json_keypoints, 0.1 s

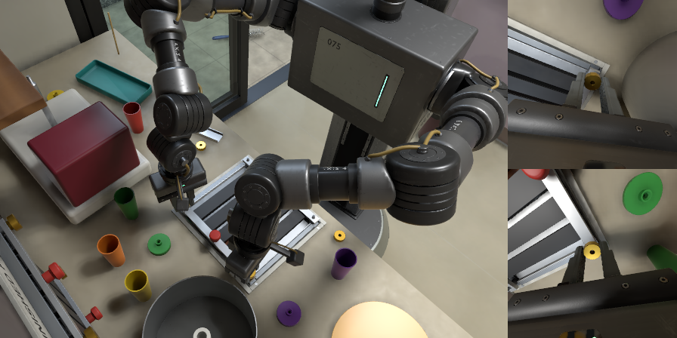R 566 -140 48, 0 0 -100, 92 -39 0, 24. L 592 82 49, 4 0 -100, 99 10 4, 24. Base. Camera 855 281 886, -46 -35 -82, -64 77 3
{"right": {"points": [566.2, -140.1, 167.8, 545.8, -131.4, 47.8, 586.7, -148.6, 47.8]}, "left": {"points": [587.5, 81.5, 168.5, 614.0, 84.2, 49.4, 569.9, 79.8, 47.7]}, "base": [0.0, 0.0, 0.000]}

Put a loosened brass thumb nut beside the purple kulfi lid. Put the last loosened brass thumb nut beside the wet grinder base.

{"right": {"points": [566.5, -140.1, 169.6, 547.4, -142.3, 49.6, 585.5, -137.8, 49.6]}, "left": {"points": [588.5, 81.5, 170.3, 608.0, 92.9, 50.9, 576.4, 71.0, 49.8]}, "base": [-0.1, 0.0, 0.000]}
